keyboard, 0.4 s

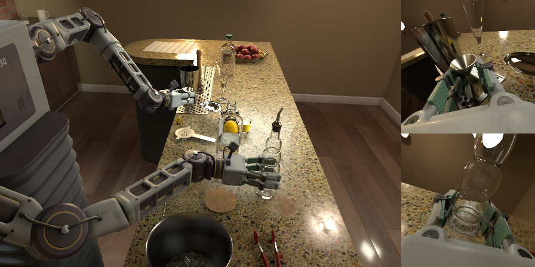R 217 559 682, 100 8 -3, -3 0 -100, 60. L -57 563 1226, 57 26 78, 81 0 -59, 38. Camera 644, 1 53 85, 100 -1 0

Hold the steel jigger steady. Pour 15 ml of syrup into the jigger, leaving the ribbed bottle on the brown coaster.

R> d1 r31 x10 L> x8
